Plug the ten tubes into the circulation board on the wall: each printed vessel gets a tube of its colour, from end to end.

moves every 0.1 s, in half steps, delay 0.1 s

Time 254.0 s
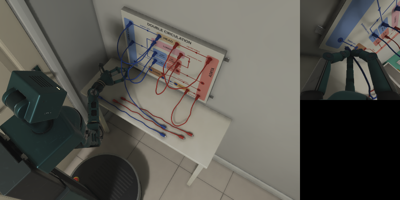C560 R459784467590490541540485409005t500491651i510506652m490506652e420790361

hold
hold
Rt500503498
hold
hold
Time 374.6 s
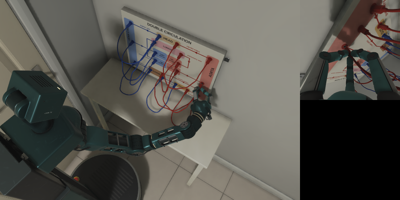C560 R559755414504510599401513503008t500487650i510506650m489506649e478773345

R506502511
R507502512t500500501i498499499m502499500
R507502515
R507502518
R507502518t500501500
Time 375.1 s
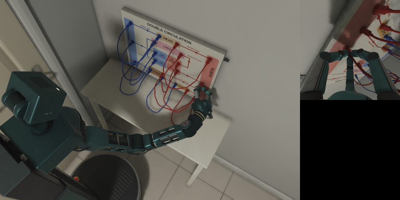C560 R561755415505510599401513503008t500487650i510506650m489506649e479772346

R506504521
R507504525
R508504529
R510506531
R510506528
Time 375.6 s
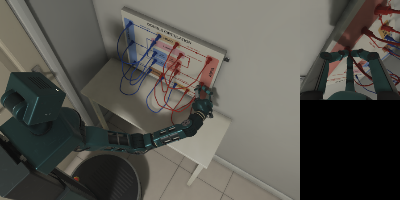C560 R561755416505510599401513503008t500487650i510506649m489506649e480771347

Ri497498500
R511506522
R505504516
R502502509
R497502503
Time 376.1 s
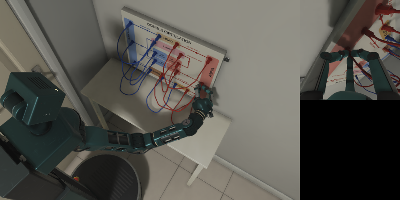C560 R561755416504510599401513503008t500488650i510506650m489506649e480771347

R496500498
R494500499m503498499
R496500501t500502499i497498499
Ri496498498m504498499
Rt500503499i495497498
